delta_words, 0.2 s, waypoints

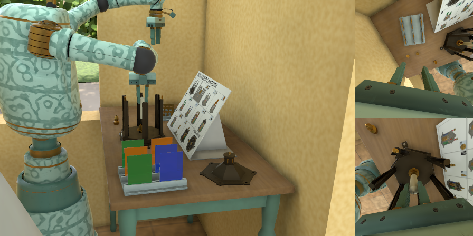R -139 389 1511, 0 100 0, 99 0 14, 20. L -104 175 1856, 0 100 0, -41 -1 -91, 43. Base. Camera 1336, 1 29 96, 100 -2 0

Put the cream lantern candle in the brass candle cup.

R down 15 near 1 tipaway 0 close 20 L right 0 B500500500
